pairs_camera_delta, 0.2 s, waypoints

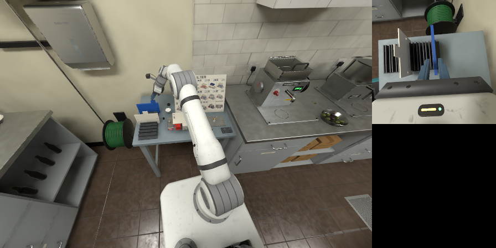R -252 -202 932, -54 56 63, -10 -78 62, 19. Base. Camera 1620, 0 -64 -77

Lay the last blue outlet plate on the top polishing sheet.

position x=-4 y=+2 z=+7 rotation rx=-1.5 ry=-1.9 rz=+0.9 | base forward=+0 left=+0 turn_left=+0.0
